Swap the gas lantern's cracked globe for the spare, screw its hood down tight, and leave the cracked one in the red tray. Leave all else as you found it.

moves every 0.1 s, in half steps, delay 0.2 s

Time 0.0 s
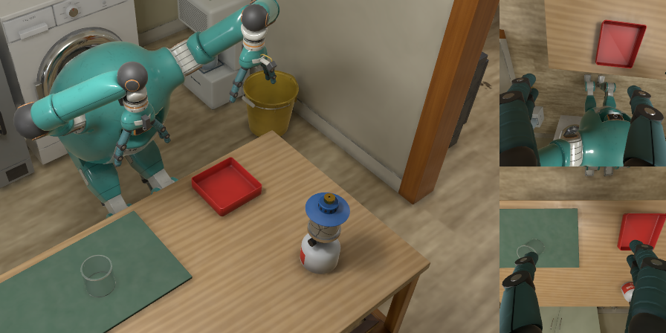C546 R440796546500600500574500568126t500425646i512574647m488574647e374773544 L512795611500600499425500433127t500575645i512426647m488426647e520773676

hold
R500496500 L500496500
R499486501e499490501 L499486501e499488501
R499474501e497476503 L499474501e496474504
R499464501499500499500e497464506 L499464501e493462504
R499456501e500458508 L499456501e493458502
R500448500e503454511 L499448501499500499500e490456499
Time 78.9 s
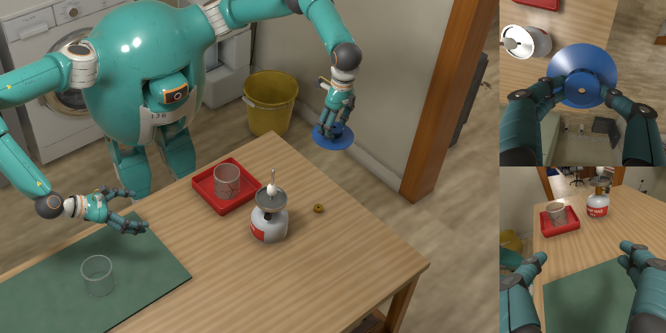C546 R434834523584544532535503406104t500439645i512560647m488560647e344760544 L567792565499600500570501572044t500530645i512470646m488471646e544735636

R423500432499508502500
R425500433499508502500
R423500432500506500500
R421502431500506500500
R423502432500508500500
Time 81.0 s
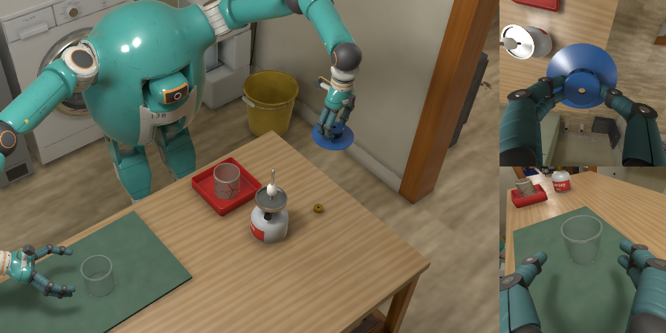C546 R397848484587545519520502402104t500439645i512560647m488560647e352782536 L567792565499600500570501572044t500530645i512470646m488471646e544735636

R545522509
R536520508
R530518506t500505500i500497500m500496500
R525512505t500506500i500496500m500495500
R519510504i500496500m500495500
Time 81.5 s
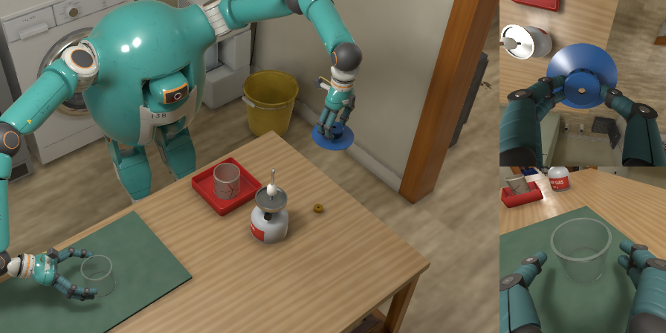C546 R408854487587545519520502402104t500439645i512560647m488560647e355783535 L567792565499600500570501572044t500530645i512470646m488471646e544735636

Ri500496500m500496500
R503502499i500496500
R500500500t500505500i500493500m500494500
Rt500510500i500488500m500488500
Rt500510500i500488500m500488500
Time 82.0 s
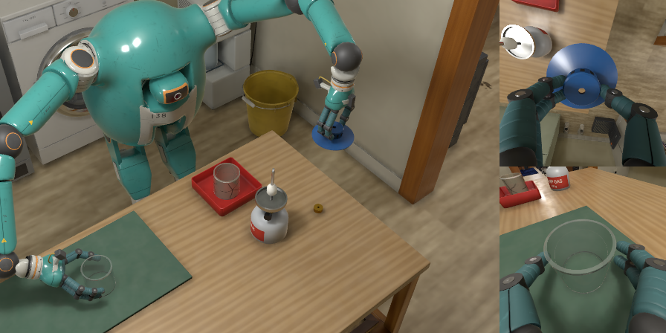C546 R413856487587545519520502402092t500445645i512554647m488554647e356783534 L567792565499600500570501572044t500530645i512470646m488471646e544735636

Rt500508500i500490500m500490500
Rt500494500i500500499m500501500
Rt500500501i500498500m500497500
Rt500507501i500494500m500493500
Rt500513500i500490500m500489500
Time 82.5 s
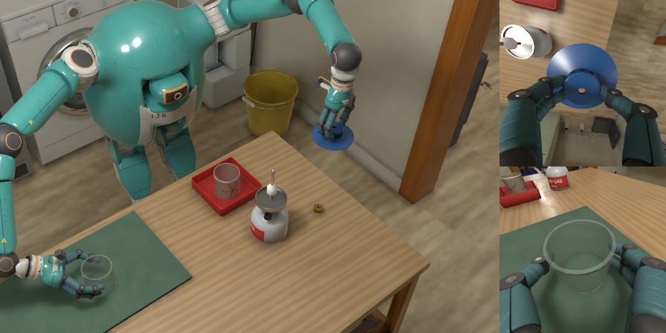C546 R413856487587545519520502402078t500449646i512544646m488545647e356783534 L567792565499600500570501572044t500530645i512470646m488471646e544735636

Rm500490499
Rt500514499i500487499m500487499
Rm500486499
hold
Rt500514499m500487499
R500498500
R500482500
R503460502e493464503
R517434507
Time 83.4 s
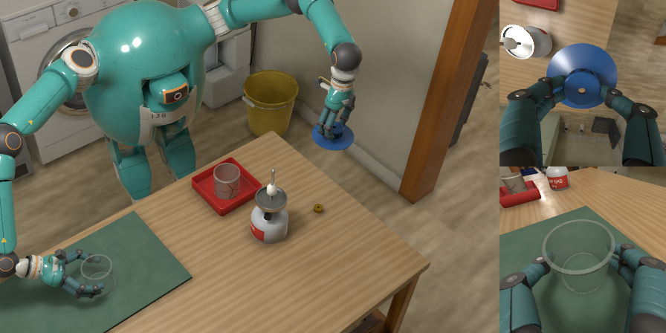C546 R413856487587545519520502402073t500451646i512541647m488542647e356783534 L567792565499600500570501572044t500530645i512470646m488471646e544735636

R536420515
R558424525500498500500
R574436534
R583442538
R585444539500498500500
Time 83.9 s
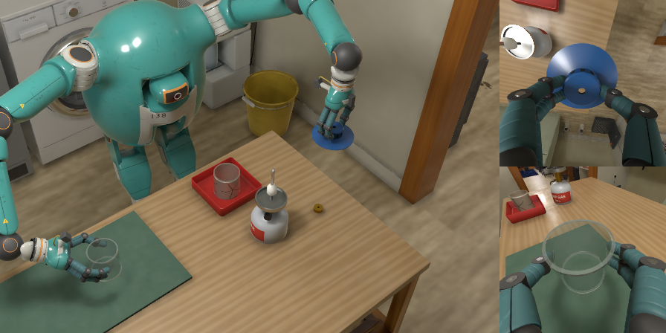C546 R420840491587545519521502402073t500451646i512541647m488542647e352769537 L567792565499600500570501572044t500530645i512470646m488471646e544735636

R586446538
R586446538500498500500
R585446539e518468498
R586444540501498498500e525470495
R585446539e529470493
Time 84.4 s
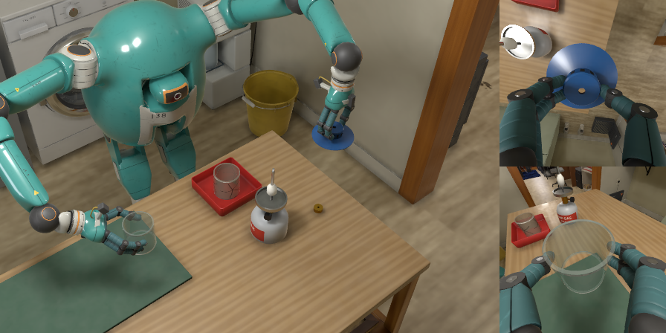C546 R443824501587545521522502403073t500451646i512541647m488542647e352760539 L567792565499600500570501572044t500530645i512470646m488471646e544735636

R586446538500498500500
R586446538
R585446539500498500500
R585444539
R586444540
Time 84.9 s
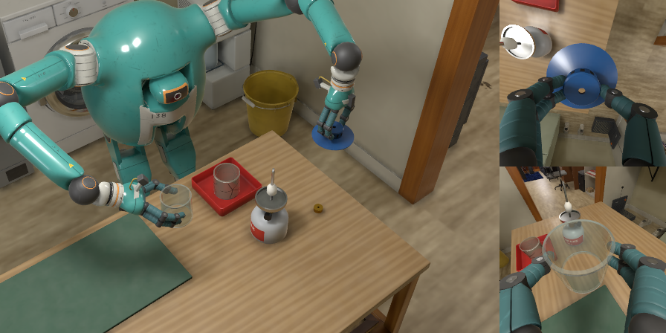C546 R467810512586545522524502403073t500451646i512541647m488542647e361751538 L567792565499600500570501572044t500530645i512470646m488471646e544735636

R586444540500498500500
R585448539
R589452540
R591460541
R594472543499498497500
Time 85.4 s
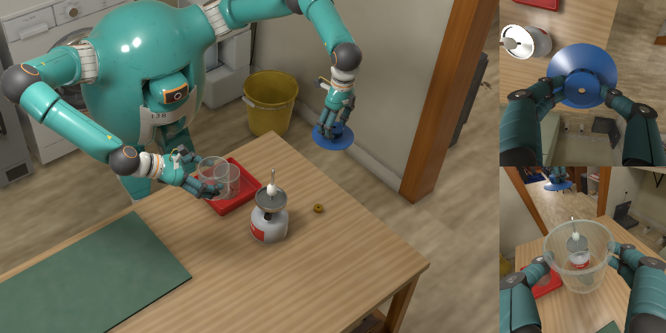C546 R490795523586545524525503403073t500451646i512541647m488542647e378738539 L567792565499600500570501572044t500530645i512470646m488471646e544735636

R594482543
R592494542
R586498540
R566502531
R544500521
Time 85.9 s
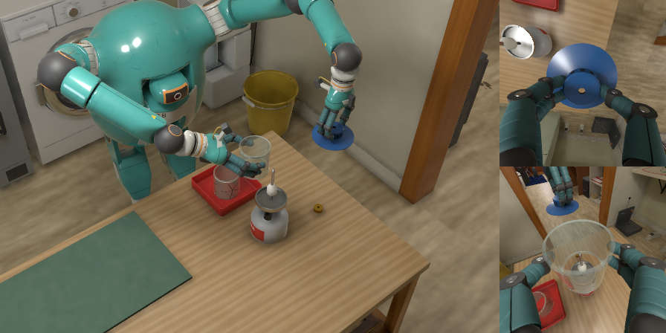C546 R516788535586545524526502404073t500451646i512541647m488542647e400733543 L567792565499600500570500572044t500530645i512470646m488471646e544735636

R520500509
R505500503
hold
hold
R500514500502500501500
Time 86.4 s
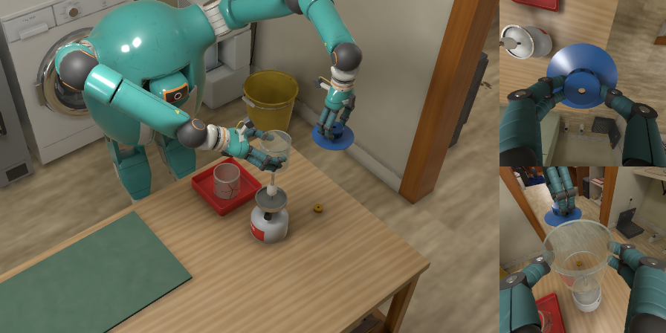C546 R526789540586545524526502403073t500451646i512541647m488542647e410733545 L567792565499600500570501572044t500530645i512470646m488471646e544735636

R501534498
R501560496502500501500
R501578496502500501500
R501588498
R500586500
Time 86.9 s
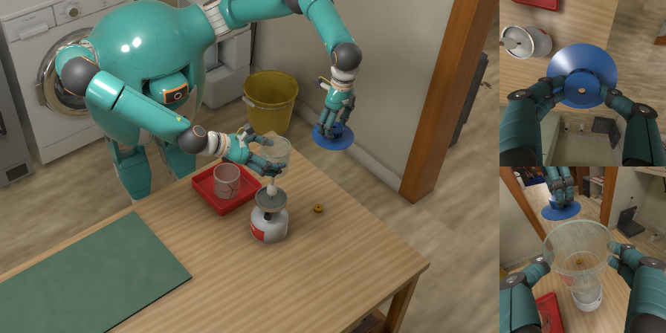C546 R526796540586545525526503403073t500451646i512541647m488542647e411738542 L567792565499600500570501572044t500530645i512470646m488471646e544735636

R499574502
R497558501
R498542499
R500532500
R500516500
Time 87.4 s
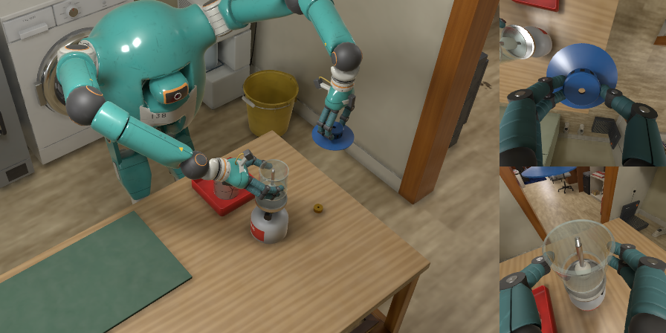C546 R526817540586545525526504404073t500451646i512541647m488542647e412753536 L567792565499600500570501572044t500530645i512470646m488471646e544735636

hold
hold
hold
R500500500
R501502503498500506500
R501504503498500510500
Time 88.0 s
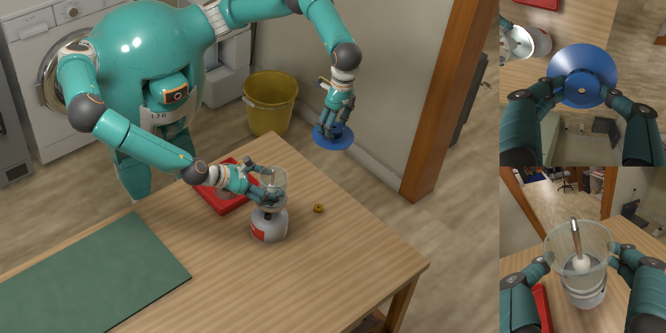C546 R526821539586545525526504404073t500451646i512541647m488542647e412757535 L567792565499600500570501572044t500530645i512470646m488471646e544735636

R502502501498500510500
R503504499499500509500
R503502499
R503504502
R502504501
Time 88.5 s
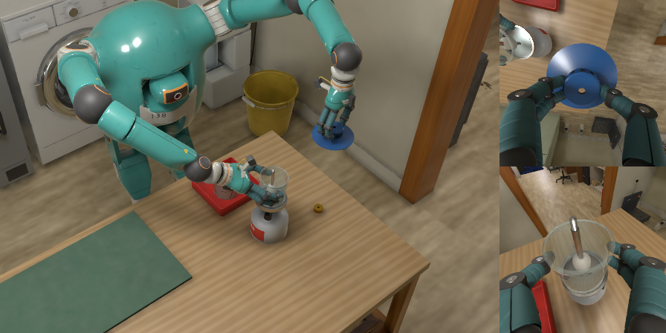C546 R527822540582552524526504404073t500451646i512541647m488542647e417752538 L567792565499600500570501572044t500530645i512470646m488471646e544735636

R500504500499500497500
R497508501501500496500
R497510501502500494500
R503500502500500500500
hold
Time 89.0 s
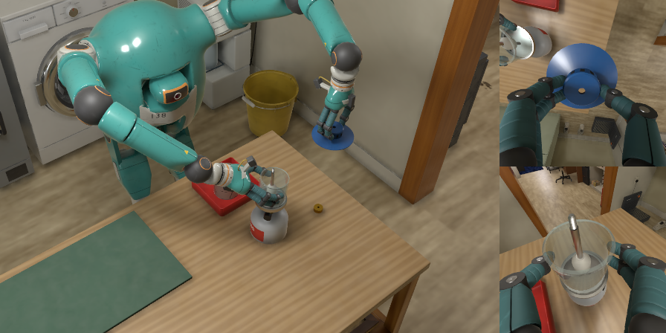C546 R527823540583551524526504403073t500452646i512541647m488542647e416754537 L567792565499600500570501572044t500530645i512470646m488471646e544735636

R505498503
hold
hold
hold
R503498502500500493500
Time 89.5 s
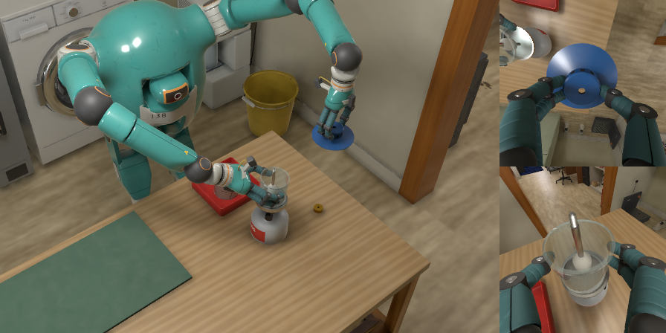C546 R527822540583551524526504403073t500452646i512541647m488542647e416753537 L567792565499600500570501572044t500530645i512470646m488471646e544735636

R503494502500500490500
R500492500501500491500e487514491
R500490500500502493500e491504496
R500494500
hold
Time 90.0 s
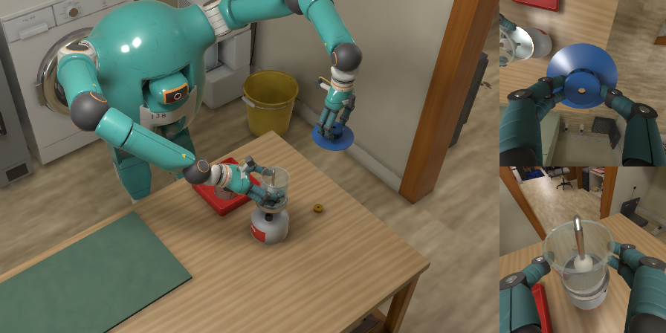C546 R527821540585546524526503403073t500452646i512541647m488542647e414756535 L567792565499600500570501572044t500530645i512470646m488471646e544735636

hold
hold
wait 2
R499502502
hold
hold
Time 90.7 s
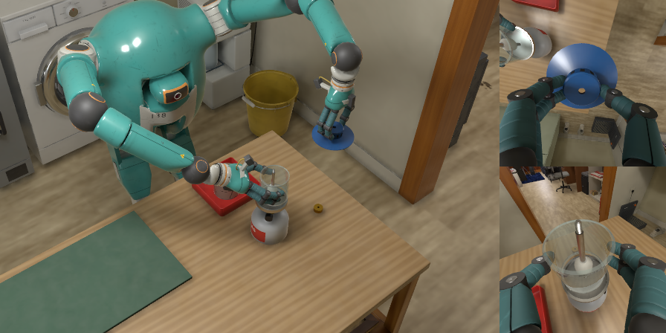C546 R527821540586545523525502403073t500452646i512541647m488542647e413756535 L567792565499600500570501572044t500530645i512470646m488471646e544735636

hold
R498502496
R496504492
hold
hold
hold
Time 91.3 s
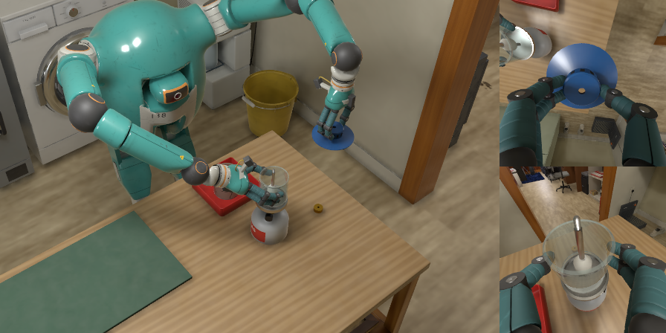C546 R527822539586545523525502403073t500452646i512541647m488542647e413757535 L567792565499600500570501572044t500530645i512470646m488471646e544735636

R499500502499498502500
R500500500497498508500
R502500501498500510500
R503500502499500509500
R503504499498500506500
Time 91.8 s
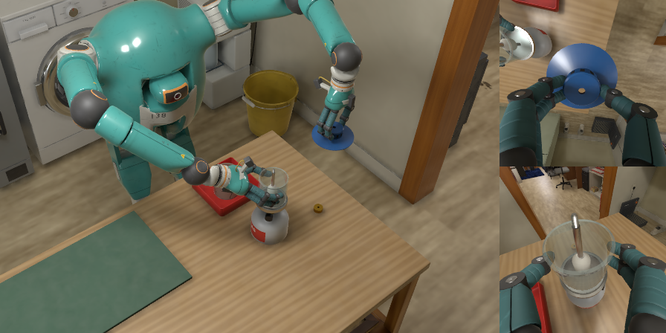C546 R527822539584548524526502403073t500452646i512541647m488542647e414755536 L567792565499600500570501572044t500530645i512470646m488471646e544735636

R503504499
R502504501
R502504501
R500504500501500496500
R497506501502500494500
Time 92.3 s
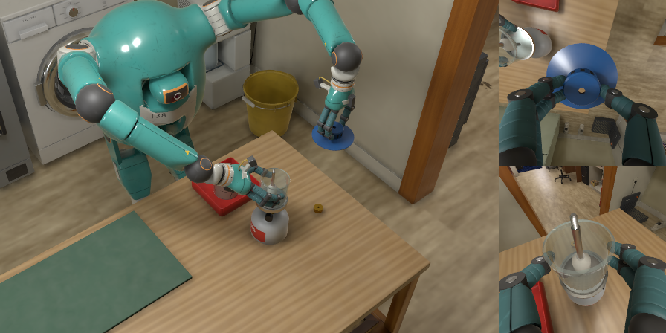C546 R527823539583551523526502403073t500452646i512541647m488542647e417752538 L567792565499600500570501572044t500530645i512470646m488471646e544735636

R496508499503500492500
R496506499503500492500
R496506499502500494500
R498504499501500496500
R498504499
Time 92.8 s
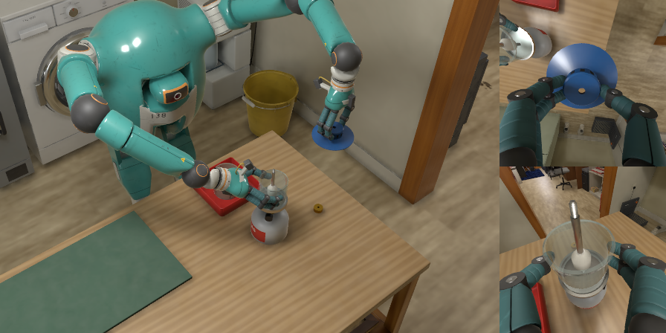C546 R527825539585546524526502403073t500452646i512541647m488542647e414758535 L567792565499600500570501572044t500530645i512470646m488471646e544735636

R498502499501500498500
R500502500
hold
hold
Rt500507500i500494499m500494499 Lt500475491i500521494m500518495
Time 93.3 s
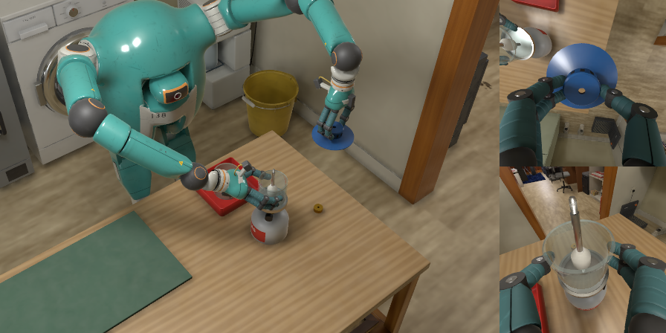C546 R527825539586544524526502403073t500451646i512541647m488542647e413760534 L567792565499600500570501572044t500530645i512470646m488471646e544735636

Rt500501500i500500501m500500501 Lt500472490i500523493m500520495
Rt500499500i500502500m500502500 Li500524493m500521494
Rt500498500i500503500m500503500
Rt500496500i500503500m500503500
Rt500492500i500510500m500509500
Rt500486500i500516500m500516500
Rt500491500
Rt500496500
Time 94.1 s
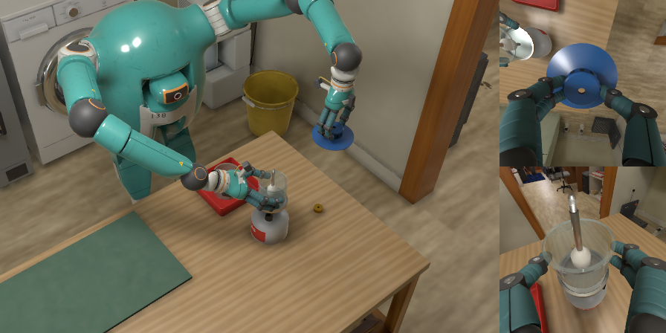C546 R526825539586544524526502403088t500444646i512549647m488550647e413760534 L567792565499600500570501572043t500530645i512470646m488471646e544735636

hold
hold
hold
R491506499t500493500i500508500m500507500 L493500495
R477516494t500491500i500511500m500510500 L480500486
R464532489499500497500t500491500 L459502474
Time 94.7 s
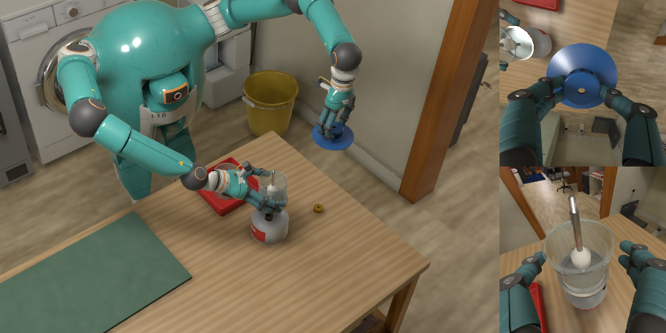C546 R526825539586544524526502403106t500438646i512560647m488561647e413760534 L567792565499600500570501572043t500530645i512470646m488471646e544735636

R458548488499500494500 L440502461
R464564492501500488500 L427502452
R480572498501500484500 L420502447
R494578501501502481500 L418502446
R508574506501500481500 L418502446
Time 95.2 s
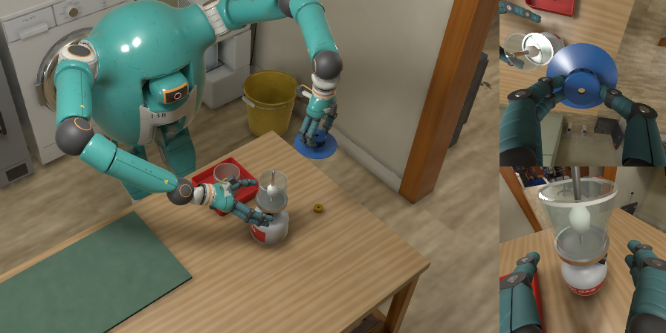C546 R518835537588540524526501403126t500428646i512571647m488571647e404772530 L555792557500600500570500572043t500530645i512470646m488471646e540735630

R518570505500500486500t500505500i500496500m500496500 L422502448
R529560511501500491500 L425502450
R534548511502500494500t500502500i500501500m500501500 L438502460
R530534509t500506502i500496501m500496501 L456504472
R523522506t500500499i500499500m500499500 L475502483
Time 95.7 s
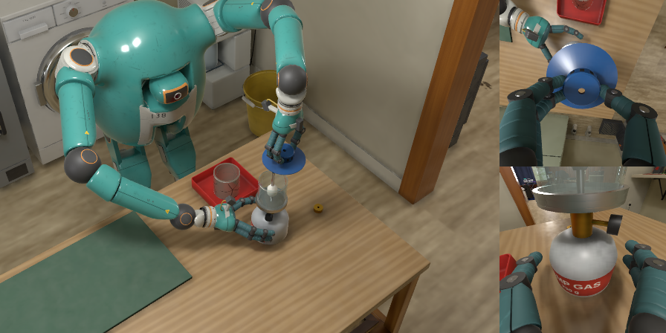C546 R522855539593527525526499403119t500432646i512568647m488567647e404798531 L531793542499600500570500572043t500530645i512470646m488471646e528737617

Rt500506501i500494501m500494501
Rt500514502i500489502m500488502
Rt500501501i500500499m500499500
R500500500t500506501i500496501m500496501
Rt500517501i500487502m500488502
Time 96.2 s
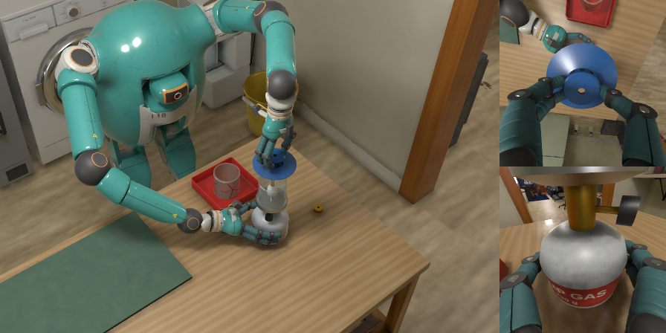C546 R526859540593526525526498403103t500440648i512562649m488561649e409804534 L527793539499600500570500572043t500530645i512470646m488471646e523738613

Rt500529499i500478502m500478501
Rm500479501
Rt500527499i500477501m500477501
Rm500477501
hold
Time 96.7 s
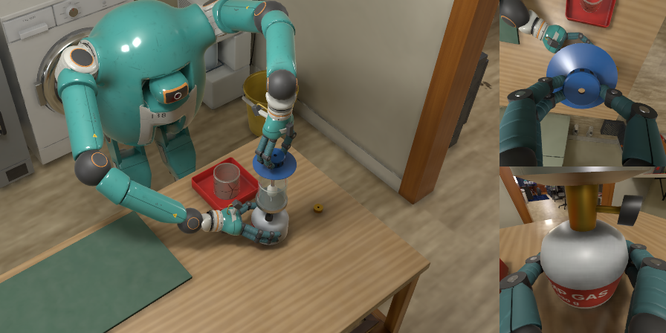C546 R526859540593526525526498403100t500443647i512561648m488560648e409804534 L527794539499600500570501572043t500530645i512470646m488471646e523738613

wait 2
R500506500 L500512500
R500510500 L498526499
R500514500 L500536500
R500516500 L501536498
R497518501 L501532498
L501526498
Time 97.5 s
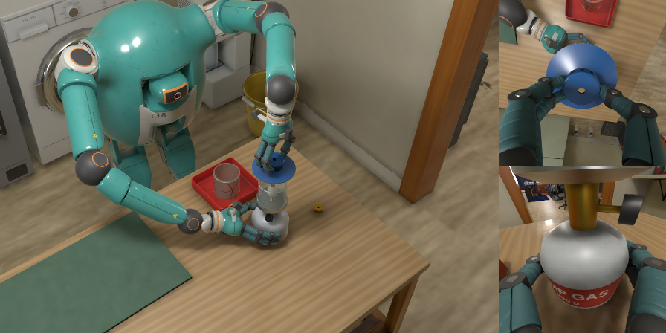C546 R526859540594525525526498403100t500443647i512561648m488560648e410804534 L526798539499600500570500572043t500530645i512470646m488471646e524739613

L501520498
L501516498
hold
hold
L500498500
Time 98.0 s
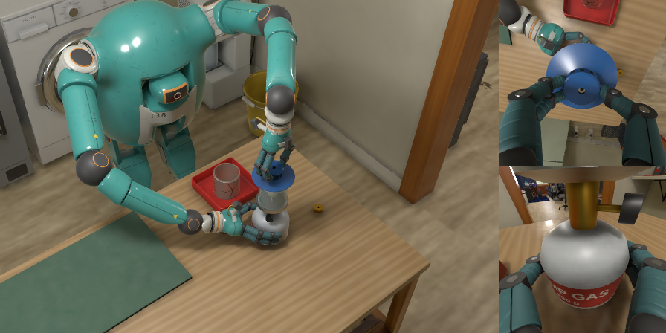C546 R527859540594525525526498403100t500444647i512561648m488560648e410804535 L527805539499600500570500572043t500530645i512470646m488471646e526742613

hold
hold
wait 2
L502500497
hold
hold
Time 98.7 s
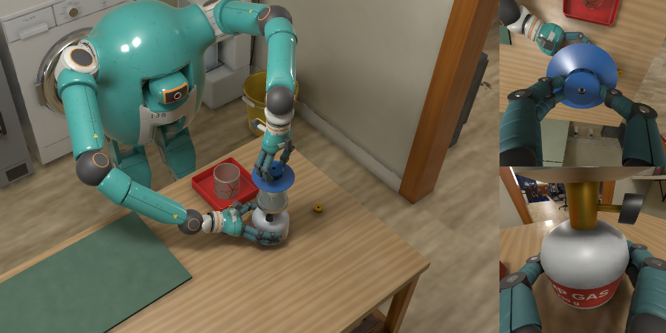C546 R527859540594525525526498403100t500444647i512561648m488560648e410804535 L526805539499600500569501572043t500530645i512470646m488471646e526742613

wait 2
L502502497
L504504498
L503508499
L501508498
L501508498
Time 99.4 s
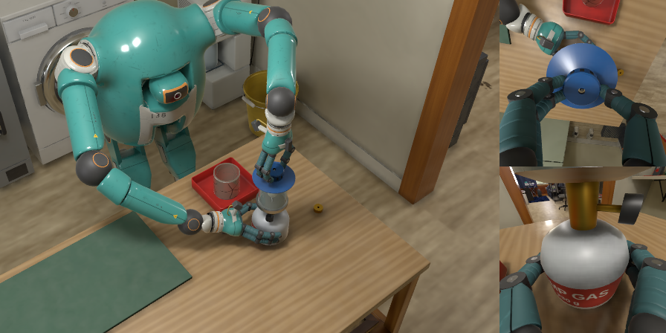C546 R527859540594525525526498403100t500444647i512561648m488560648e410804534 L527806538499600500570501572043t500530645i512470646m488471646e526742613

L501508498
L501510498
L500510500
L500510500
hold
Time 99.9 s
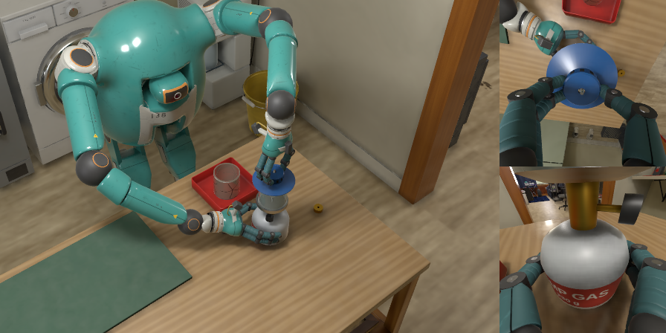C546 R527859540594525525526498403100t500444647i512561648m488560648e410804534 L527808538499600500569501572043t500530645i512470646m488471646e526743613

hold
L501500498
hold
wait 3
L501502498e494494501
hold
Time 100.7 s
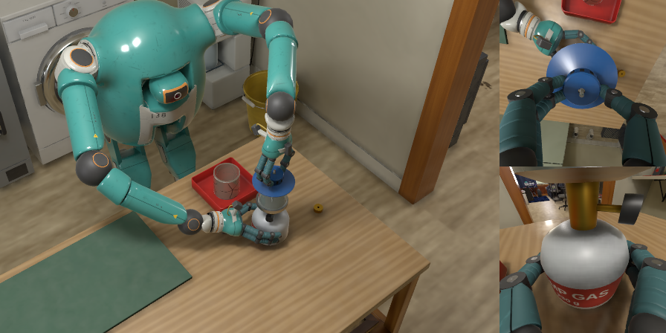C546 R527859540594525525526498403100t500444647i512561648m488560648e410804534 L527810538499600500569501572043t500530645i512470646m488471646e527743613

L500502500
R497516501
hold
Lt500479493i500519495m500516496
Lt500493498i500506499m500505499
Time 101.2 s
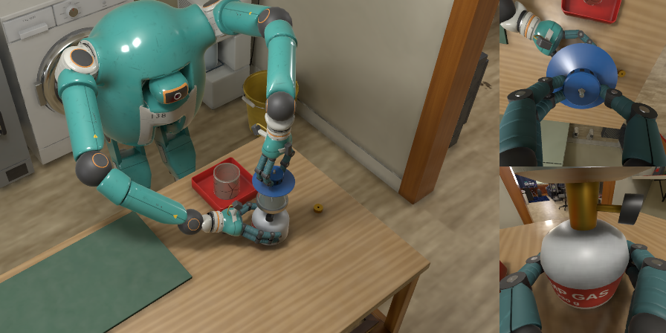C546 R527859540594525525526498403100t500444647i512561648m488560648e410805534 L527810538499600500570501572043t500530645i512470646m488471646e526743613

Lt500501500i500499500m500499500
Lt500502500i500498500m500498500
Lt500502500i500497500m500497500
Lt500503500i500496500m500496500
Lt500504500i500496500m500496500
hold
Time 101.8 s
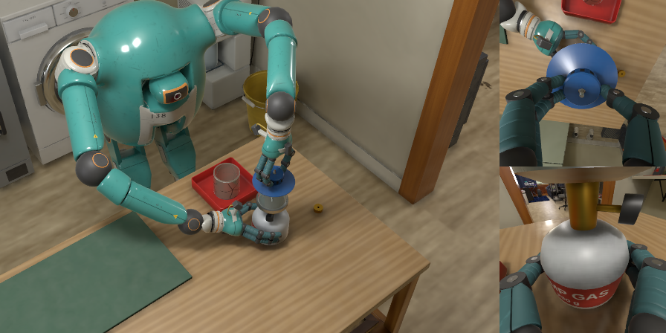C546 R527859540594525525526498403100t500444647i512561648m488560648e410805534 L527810538499600500569501572048t500533645i512467647m488468646e526743613

L501498498i500499500
L501484498
L501466498
L500450500
L503442502t500496500i500504500m500504500
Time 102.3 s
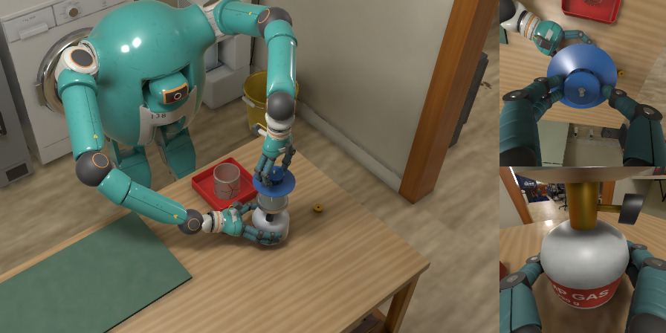C546 R527859540594525525526498403100t500444647i512561648m488560648e410805534 L527809538499600500569500572055t500536645i512464646m488465646e526742613

L529456515500496500500i500505500
L556474529500492500500t500496500i500505500m500505500
L577492544500490500500t500496500i500505500m500504500
L588502549500488500500t500500501i500501500m500500501
L590514550500486500500t500493499i500506499m500505499
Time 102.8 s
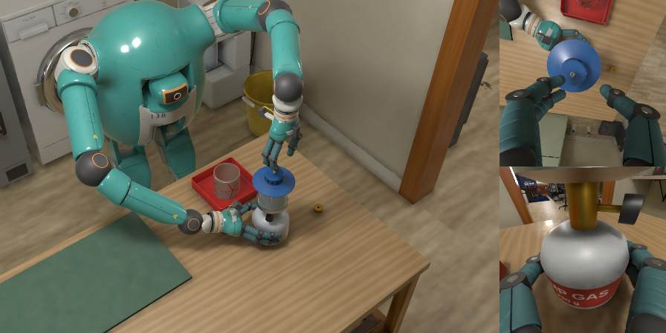C546 R527859540594525525526498403100t500444647i512561648m488560648e410805534 L533797542499600500567501574048t500533645i512468647m488468646e527738616

L585528549500486500500t500498500i500502500m500502500
L574552541502486501500t500492499i500506499m500506499
L558574533502486501500t500501501i500500501m500500501
L540592520501488498500
L524598512501488498500
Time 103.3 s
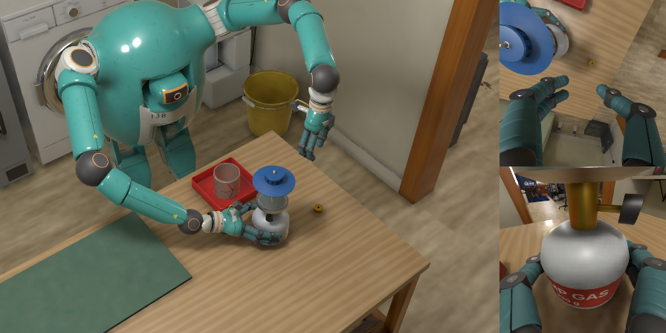C546 R527859540594525525526498403100t500444647i512561648m488560648e410804534 L555802555499600499558501582038t500528645i512473646m488473646e540739628

L516602509500488500500i500499500
L514604507500490500500e513538492
L511604505500492500500e507540486
L508604503500494500500
L506602502
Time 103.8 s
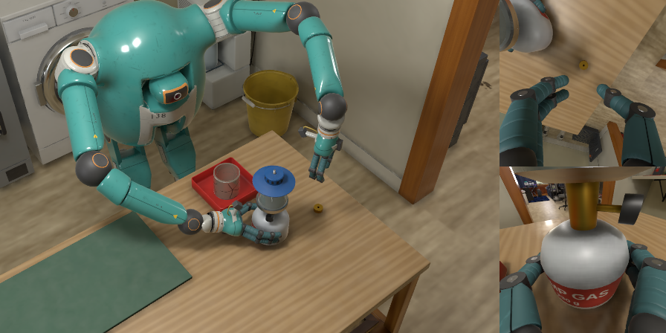C546 R527859540594525525526498403100t500444647i512561648m488560648e410804534 L562829559499600500548500588040t500529646i512472647m488472647e546749628

L503588499
L500568500
L500546500
L501522498498500499500
hold
